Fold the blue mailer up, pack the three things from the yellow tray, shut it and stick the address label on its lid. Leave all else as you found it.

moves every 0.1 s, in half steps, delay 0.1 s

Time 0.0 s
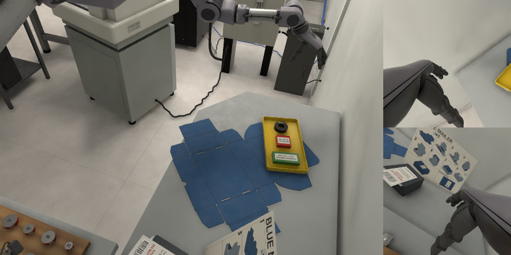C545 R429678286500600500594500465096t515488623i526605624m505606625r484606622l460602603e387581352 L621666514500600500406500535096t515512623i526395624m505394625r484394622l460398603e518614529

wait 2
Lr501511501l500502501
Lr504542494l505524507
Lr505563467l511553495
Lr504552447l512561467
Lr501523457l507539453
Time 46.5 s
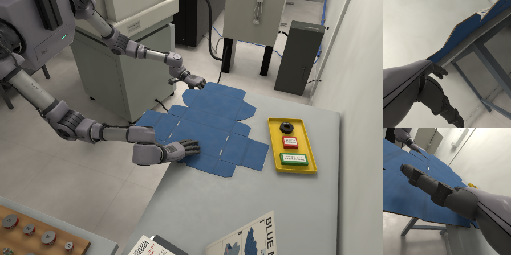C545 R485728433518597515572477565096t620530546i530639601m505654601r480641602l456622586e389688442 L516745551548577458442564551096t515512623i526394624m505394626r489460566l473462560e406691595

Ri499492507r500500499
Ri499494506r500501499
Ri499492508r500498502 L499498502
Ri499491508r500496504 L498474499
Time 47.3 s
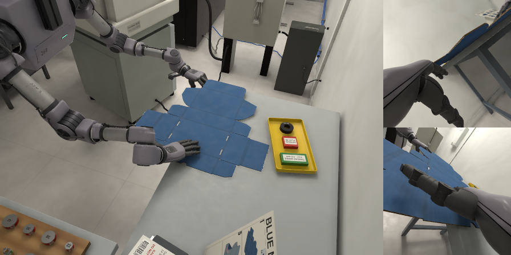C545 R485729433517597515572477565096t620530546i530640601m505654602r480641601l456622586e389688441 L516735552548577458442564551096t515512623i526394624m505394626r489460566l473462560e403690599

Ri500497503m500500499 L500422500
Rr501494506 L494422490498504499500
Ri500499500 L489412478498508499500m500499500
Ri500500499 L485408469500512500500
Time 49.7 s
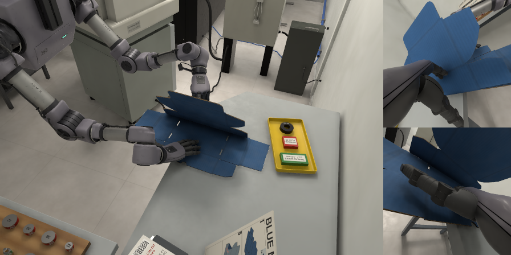C545 R485729433517597514573478565096t620530546i530641599m505656598r480643599l456622586e389688442 L506706486500597474500526597096t515512623i526393624m505394625r489460566l473462560e432681540

Rm500498502r501495504 L497518469516510500500i500502501
Rm500498502r501496505 L492520477
R495510502i499492508m500497503r500496505 L493530487
Rm500497503 L494536494
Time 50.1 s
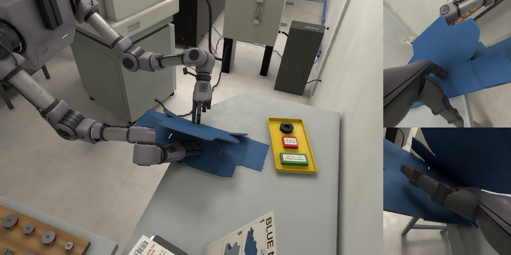C545 R485729433517597515573478565096t620530546i530641600m505654601r480642599l456622586e389688441 L507708480498599485510515598096t515512623i526396625m505394625r489460566l473462560e436674531

Rm500497503r501495505 L494536494i500498499
Ri499492507r501495506
Ri499492507m500499502r501495506 L493530492
Rr501494505 L492528493510496499500
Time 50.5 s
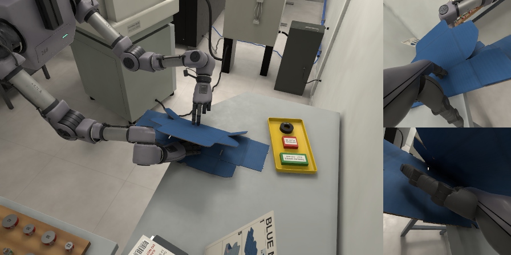C545 R486729433518597515573477565096t620530546i530639601m505652603r480641601l456622586e388688441 L507710480498598482511518598096t515512623i526393624m505394625r489460566l473462560e436674533

Ri499494506m500500501r500499500 L492528493m500499500
Ri499496504m500501498r500504496 Li500501500
Rm500502497r500503496
Ri499496504m500504495
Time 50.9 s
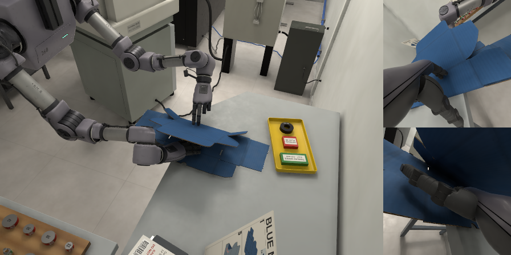C545 R486729433518597515573477565096t620530546i530640601m505653603r480642601l456622586e388689441 L507710480498598481512519598096t515512623i526393624m505395625r489460566l473462560e436674533

Rm500503495r500499500 Lm500498500
Ri499496505m500499500r500497503 Li500501501
Rm500499500
Ri499493507m500503496r501496505 Lm500497500
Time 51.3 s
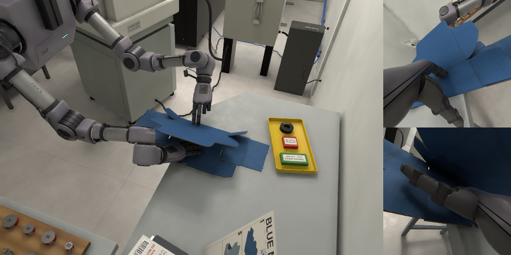C545 R485729433517597515573477565096t620530546i530641600m505655600r480643599l456622586e388688441 L507710480498598481511519598096t515512623i526394624m505395625r489460566l473462560e436674533

Ri499494506 Li500504501
Ri500497503m500504495r500496505 Lm500499500
Ri500497503r501495506 Li499505502
Ri500497503m500499501r501493507 Li499506502
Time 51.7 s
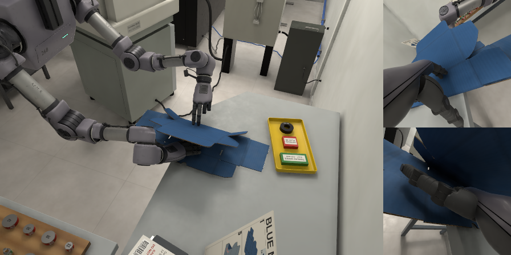C545 R486729433517597515573477565096t620530546i530641600m505657597r480642600l456622586e388689441 L507710480498598481511519598096t515512623i526391623m505393625r489460566l473462560e436674533

Rm500498503r501494506 Li499507503
Rm500497504r500499500
Rm500497503r500501498
Ri500496503m500499501r500502497 Li499508503
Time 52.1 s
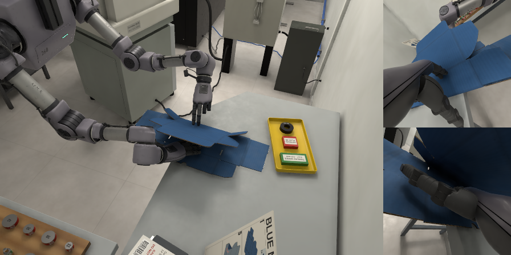C545 R486729433518597514573477565096t620530546i530641600m505656599r480642601l456622586e388689442 L507710480498598481511519598096t515512623i526392624m505393625r489460566l473462560e436674533

Ri499495505m500498501r500498501
Ri499493507m500497503r501495505 Lm500499500
Rm500496505r501491509 Lm500499500
Ri499493508m500495506r501494507 Li499507502
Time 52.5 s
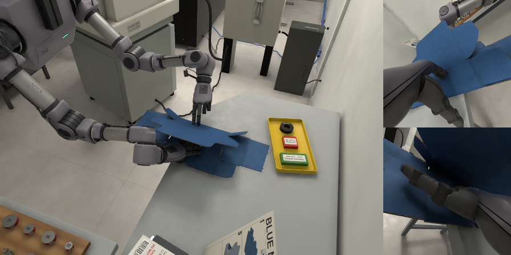C545 R486729433517597515573478565096t620530546i530641599m505654600r480643599l456622586e389688442 L507710480498598481511519598096t515512623i526394624m505394625r489460566l473462560e436674533

Ri499492507m500495506
Ri499491508m500496504r501495506
Ri499495505m500498503r501494506 Li499507502
Ri499494506m500499501r501494506 Li499506502m500497500
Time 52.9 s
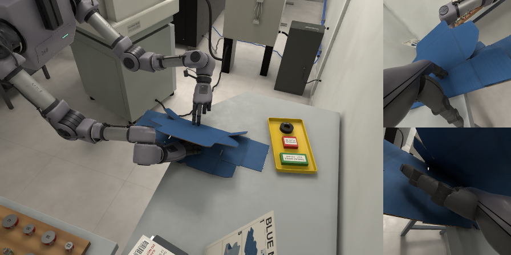C545 R486728433518597515573477565096t620530546i530639602m505652604r480641602l456622586e389688442 L507710480498598481511519598096t515512623i526395625m505395625r489460566l473462560e436674532

Rm500501499r500498501
Ri499495504m500503495r500500499 Li500505502
Ri500497503r500502497 Lm500497500
Ri500497503m500503496r500500499 Li499505502
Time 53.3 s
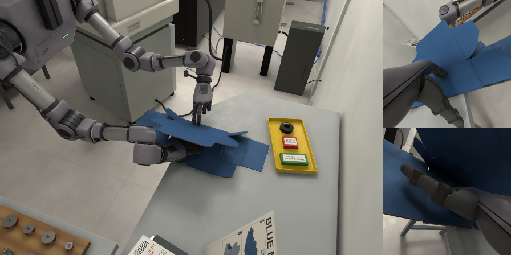C545 R486729433518597515573477565096t620530546i530640601m505653602r480641601l456622586e389689442 L507710480498598481511519598096t515512623i526395625m505394625r489460566l473462560e436674532

Ri499494505m500500501r500498502
Rr501495506
Ri499491508m500498503r501494506
Ri499494506m500498502r501494506
